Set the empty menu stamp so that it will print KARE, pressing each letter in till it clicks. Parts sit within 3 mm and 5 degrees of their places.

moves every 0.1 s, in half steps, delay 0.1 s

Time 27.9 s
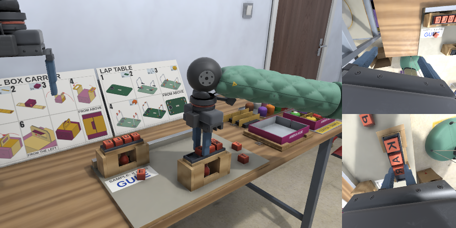C520 R520587404500600500557500418027e645552397 L422536373500600500595500531110e387503253

R500502498500500500517
hold
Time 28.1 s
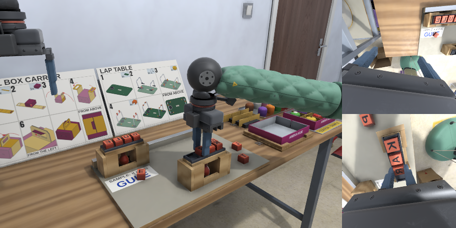C520 R520587404500600500557500418027e645552397 L422536372500600500595500531110e387503253

hold
hold
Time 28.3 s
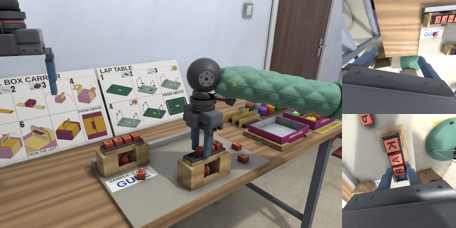C520 R520587404500600500557500418044e645552397 L422536372500600500595500531110e387503253

hold
hold
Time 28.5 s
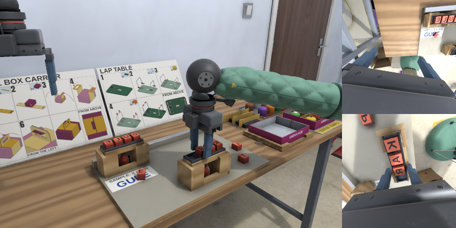C520 R520587404500600500557500418044e644552397 L422536372500600500595500531110e387503253

hold
hold
